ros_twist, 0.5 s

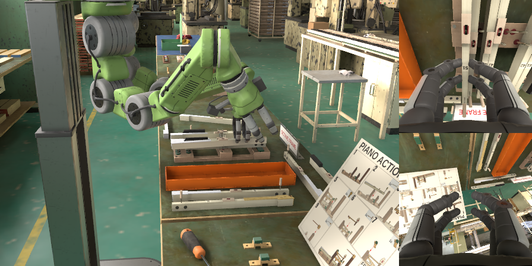R 469 -464 310, 53 24 -82, -8 97 24, 22, tips 18 -19 146, 18 19 146, -18 19 146, -18 -19 146. L 530 85 79, 3 0 -100, 0 100 0, 6, tips 19 10 146, 18 -11 146, -18 -11 146, -18 10 146. Base. Camera 218 -1373 634, 9 94 -34, 99 -10 0

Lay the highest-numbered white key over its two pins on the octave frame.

right_twist: {linear: {x: 0.000, y: 0.000, z: 0.000}, angular: {x: 0.00, y: 0.00, z: 0.00}}
right_gripper: {position: 0.022}
right_thumb: {thumb_x: 0.000, thumb_y: 0.000, thumb_z: 0.000}
right_index: {index_x: 0.000, index_y: 0.000, index_z: 0.000}
right_middle: {middle_x: 0.000, middle_y: 0.000, middle_z: 0.000}
right_ring: {ring_x: 0.000, ring_y: 0.000, ring_z: 0.000}
left_twist: {linear: {x: 0.000, y: -0.001, z: -0.013}, angular: {x: 0.00, y: 0.00, z: 0.00}}
left_gripper: {position: 0.000}
left_thumb: {thumb_x: 0.000, thumb_y: 0.000, thumb_z: 0.000}
left_index: {index_x: 0.000, index_y: 0.000, index_z: 0.000}
left_middle: {middle_x: 0.000, middle_y: 0.000, middle_z: 0.000}
left_ring: {ring_x: 0.000, ring_y: 0.000, ring_z: 0.000}
cmd_vel: {linear: {x: 0.000, y: 0.000}, angular: {z: 0.000}}
